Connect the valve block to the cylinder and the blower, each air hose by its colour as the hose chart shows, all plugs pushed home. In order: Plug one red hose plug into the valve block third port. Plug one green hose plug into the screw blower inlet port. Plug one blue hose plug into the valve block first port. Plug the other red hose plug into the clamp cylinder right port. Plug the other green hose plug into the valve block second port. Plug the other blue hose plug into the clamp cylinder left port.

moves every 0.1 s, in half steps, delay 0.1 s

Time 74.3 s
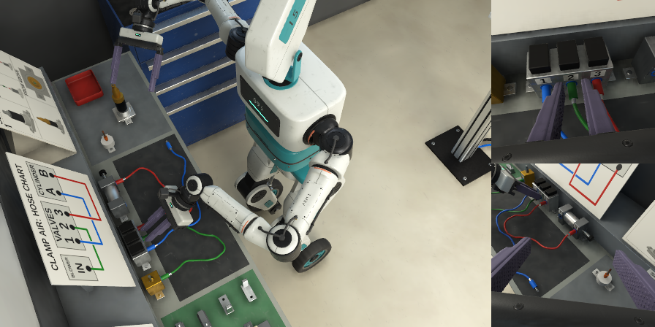C559 R399797504478558422404501528120e456790611 L412847402431567474459493591036e516797372

L512474551498534498500
L509490557500536498500
L507500562500536498500
L509502561498536498500e507490495
L510504563498536498500e502488498
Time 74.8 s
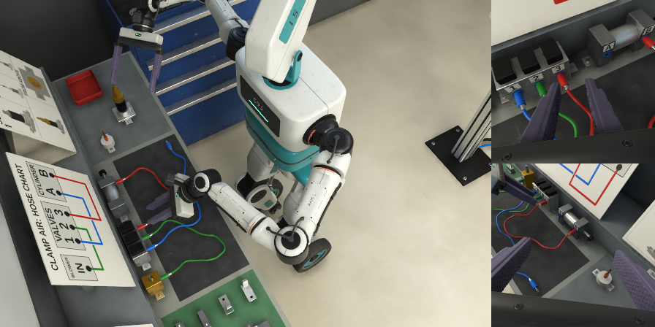C559 R399797504478558422404501528120e456790611 L414843416427568495488495599036e520795370

L510502563500534498500
L512502563500536498500
L512504563500536500500
L512504563500536500500
L512504565498536500500
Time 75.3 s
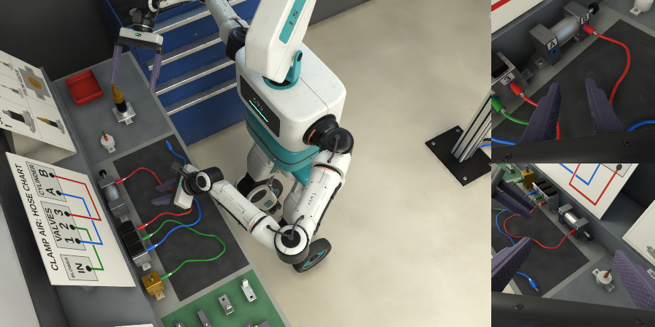C559 R399797504478558422404501528120e456790611 L417844434430569519522496597036e519793370

L512504563498536500500e487486506
L514506563500536500500
L514506563500534500500
L514506565500534500500
L514506565500536502500
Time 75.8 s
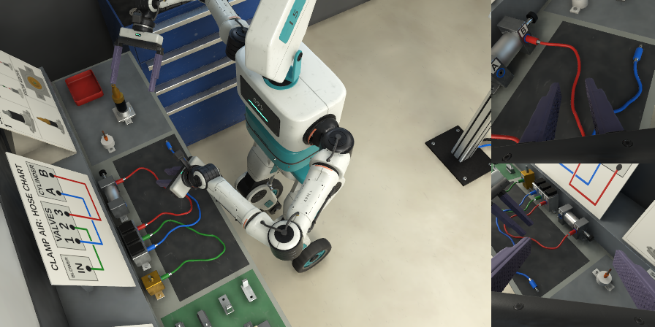C559 R399797504478558422404501528120e456790611 L421846451440569540553497585036e516791372

L514506563500536502500
L516508565500536502500
L516508565498536502500
L515506561498534502500
L515506557500532502500
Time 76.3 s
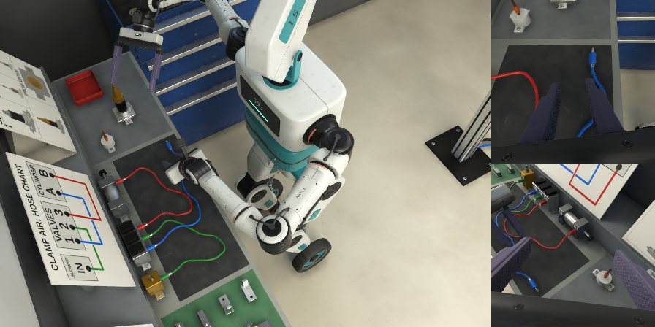C559 R399797504478559422404501528120e456790611 L426848471457569559581499559036e507793378

L511506543500524502500
L507504527500516500500
L504500514500508500500
hold
hold
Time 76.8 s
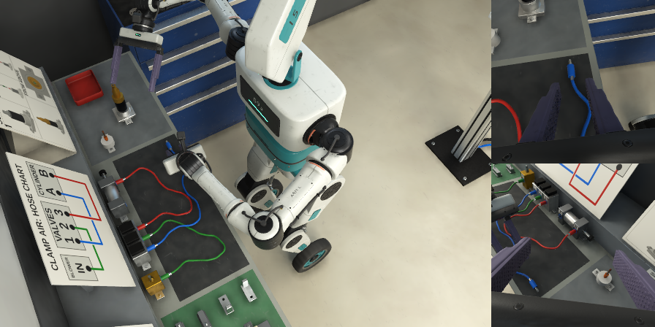C559 R399797504478558422404501528120e456790611 L428849478465568564588500548036e503796381

hold
hold
hold
L500502498
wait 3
L495506507500500500496
L488514518
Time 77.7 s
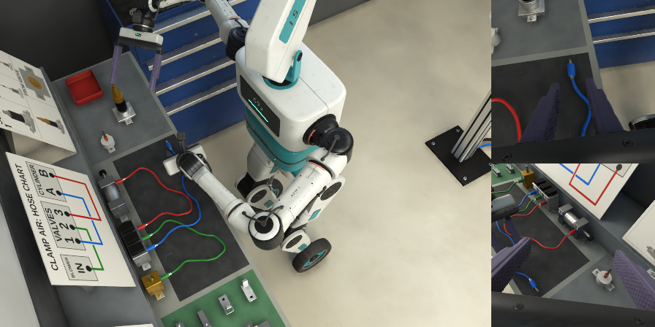C559 R399797504478558422404501528120e456790611 L428849477465568564588500548036e503796381

L480526535
L473534548e462512539
L473534546e463510541
L476532537500502502500
L483526526
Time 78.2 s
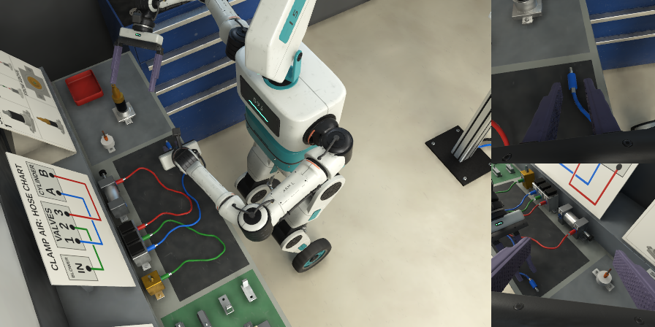C559 R399797505478559422404501528120e456790611 L422856487466569564588499548032e496799389

L492520515
L497510506
hold
hold
L500500500500500500468
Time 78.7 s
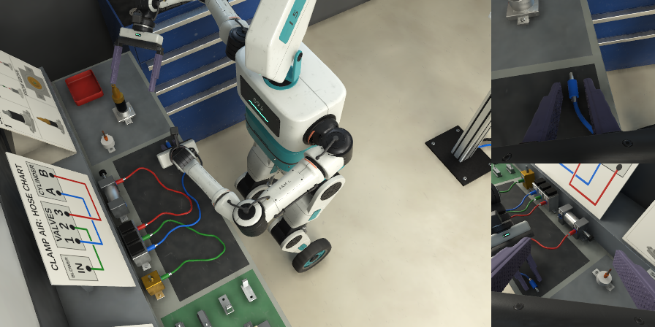C559 R399797504478558422404501528120e456790611 L420860491466568565588500547032e493802393

hold
hold
hold
hold
hold
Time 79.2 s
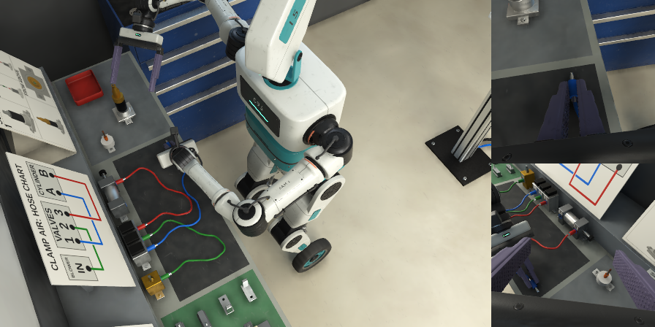C559 R399797504478558422404501528120e456790611 L420860491466568565588500547011e493802393

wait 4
L500500502
hold
hold
hold
L498484496500494500500
L495466491500488500500
L492446481502478500500
L487434473504470498500
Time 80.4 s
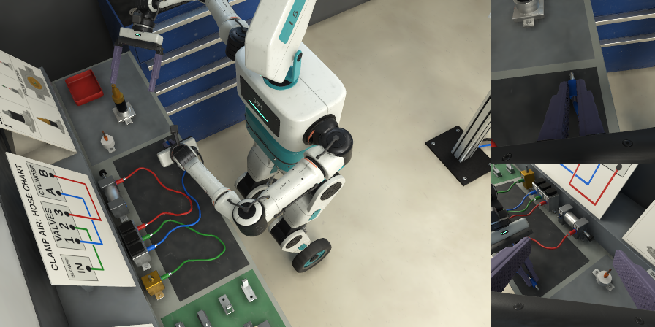C559 R399797504478558422404501528120e456790611 L419855490461568562585500553011e494796390

L484442466504468498500
L483460460504466498500
L482478454504464500500
L482490450504464500500
L482498450504464498500
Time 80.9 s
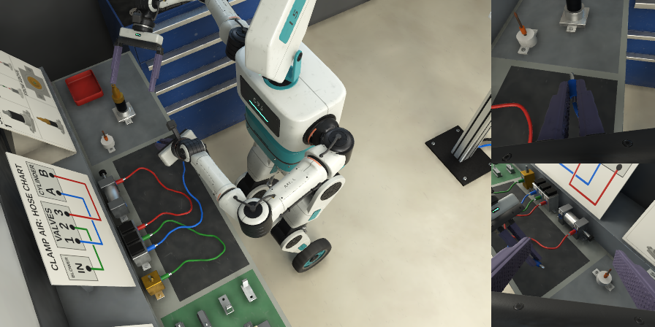C559 R399797504478558422404501528120e456790611 L414844479444566549564497577011e498790385

L482500448504464498500
L482500448504464500500
L484500448504464500500e509514493
L484500448502464500500e504508498
L484500448502464500500e502510500
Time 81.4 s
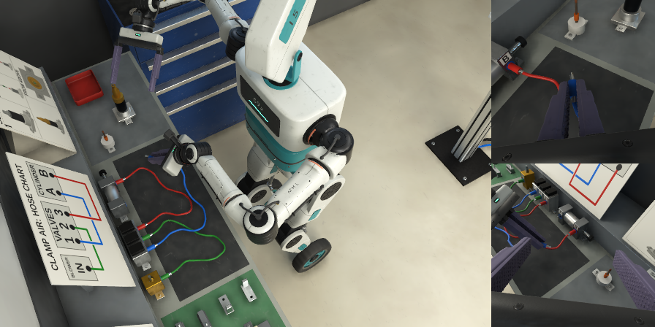C559 R399797504478558422404501528120e456789611 L410843464431566530534493594011e500793383

L486500447504464498500e498508502
L486500447504464498500
L486500447502466500500
L486500449502466500500
L486502447504464498500
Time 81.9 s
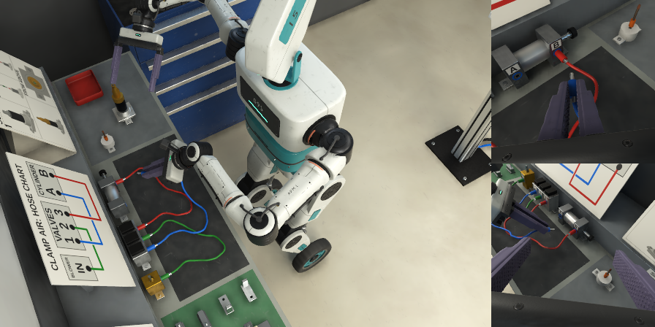C559 R399797504478559422404501528120e455790611 L405843450425566508501489599011e500796384

L488502449504464498500
L488508453502464500500
L487516459502464500500
L488528467502466500500
L489534477504468500500
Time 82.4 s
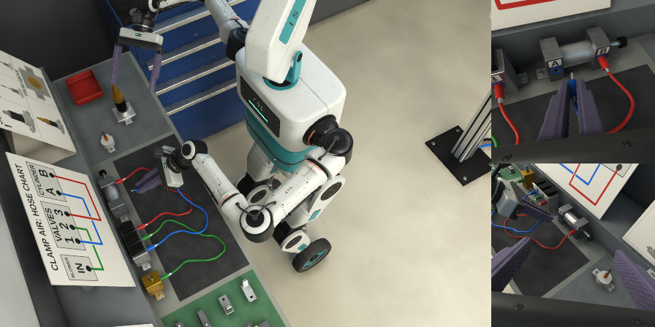C559 R399797504478559422404501528120e455790611 L402846437427567484467486593011e496800389

L492530485502476500500e483510524
L495522493502484500500e488504518
L498510496e493506511
hold
hold
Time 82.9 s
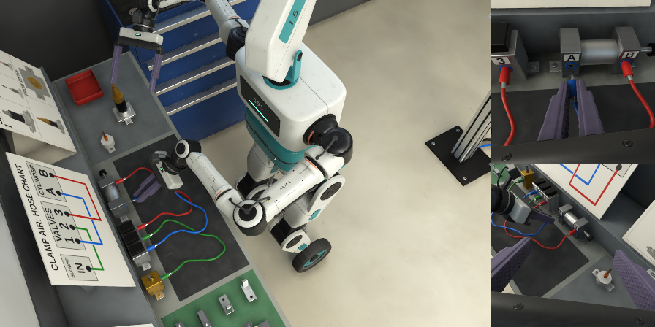C559 R399797505478558422404501528120e456790611 L400852434431568474452484586011e493802393

hold
hold
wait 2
L491502495
L481502490
L481500490
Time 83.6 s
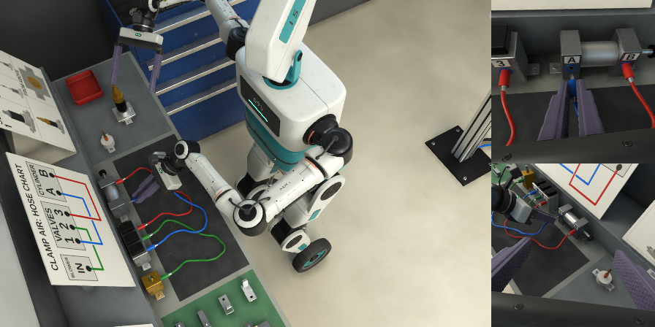C559 R399797504478558422404501528120e456790611 L398852433431568474452484586011e493802393

L485500492
L485498490498500500500
L482498486498498502500
L475496479497498504500
L473496475495498507500
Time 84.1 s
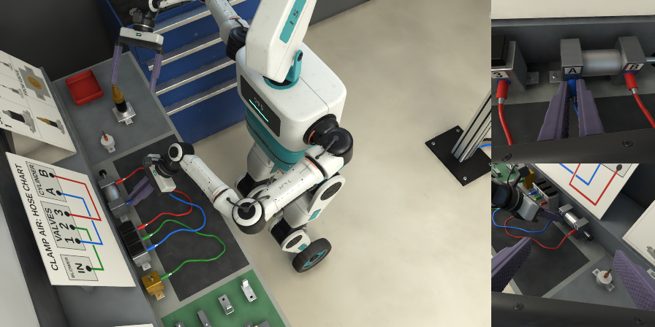C559 R400797505478558422404501528120e456790611 L394852431431568474452485587011e492802394

L470494471
L472494471495496507500
L474494469
L474494471
L479496478497496506500
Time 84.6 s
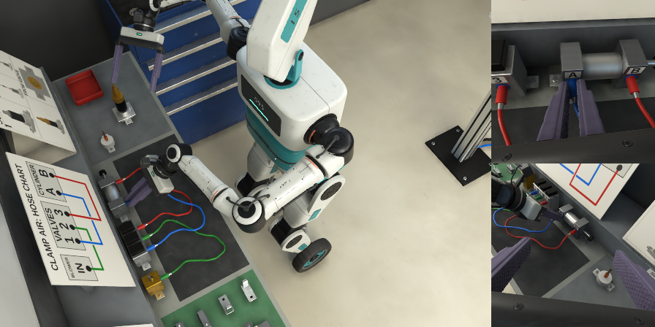C559 R400796505478558422404500528120e456790611 L393852430431567473452486587012e492802395

L488498487498498504500
L495498495500498502500
L502500502502500500500
L504500503
hold
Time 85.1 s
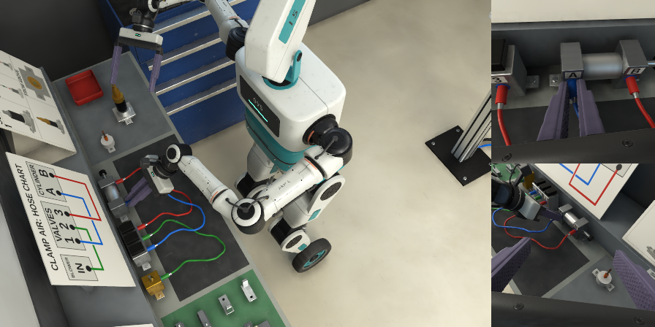C559 R399797504478559422404501528120e456790611 L393852430431568474452485587012e492802394

hold
L500500502500500498513
L498500500
hold
hold
hold
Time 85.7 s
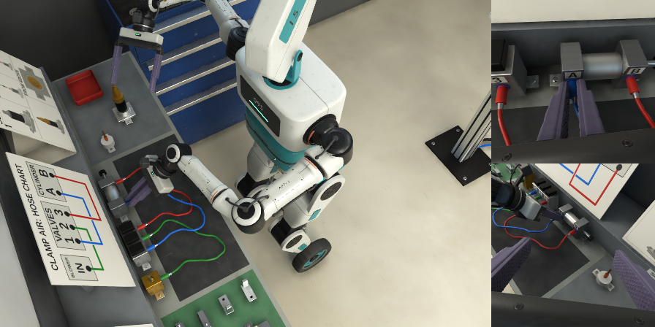C559 R399797504478558422404501528120e456790611 L393852430431568474452485587018e492802395

hold
hold
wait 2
L504488502
L510470503
L521444504
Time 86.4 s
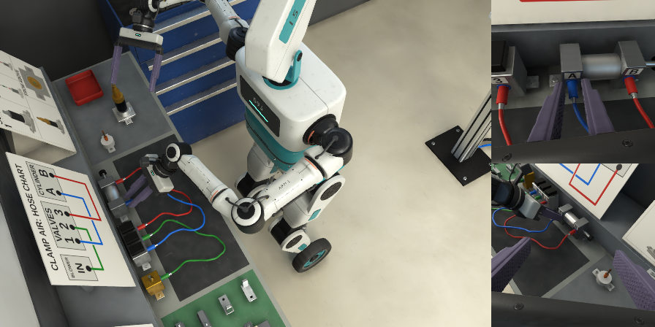C559 R399797504478558422404501528120e456790611 L394850431432568474452485587025e492802394

L532426502500500500540e506456481
L542418497500500500540
L547418492500498500540
L549420490500498500540
L547426490500500498540
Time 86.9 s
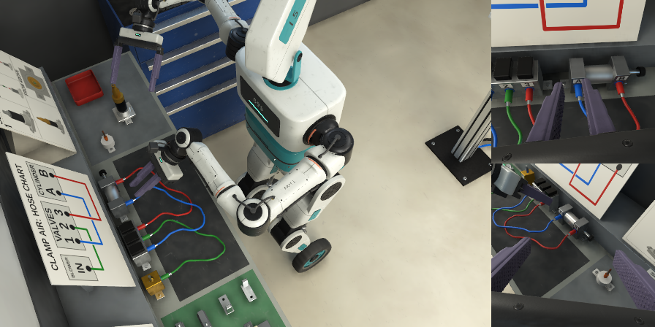C559 R399797504478558422404501528120e456790611 L404829430431567474452484586038e495792388

L535444492500500498540
L522466495500500498525
L510484497
hold
hold
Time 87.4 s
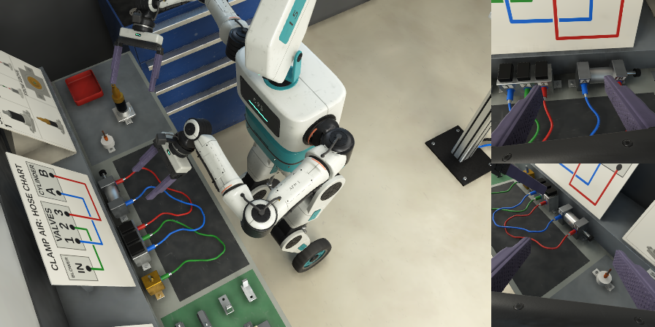C559 R399797504478558422404501528120e456790611 L411818429432568474452485587090e498785384

hold
hold
hold
hold
hold
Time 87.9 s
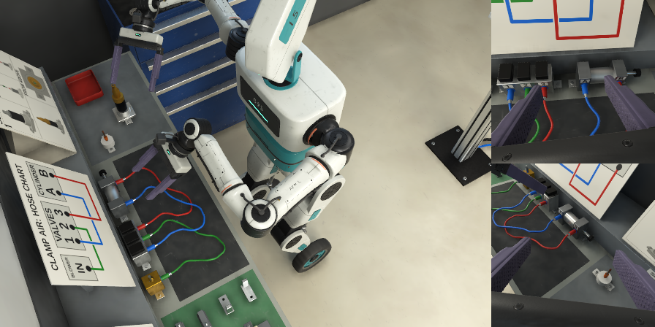C559 R399797504478558422404501528120e456790611 L411818429432568474452485587090e498785385

hold
hold
hold
hold
hold
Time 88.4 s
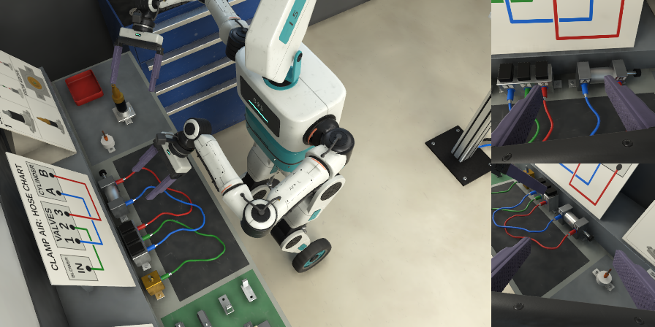C559 R399797504478558422404501528120e456790611 L411818429432568474452485587090e498785385

done
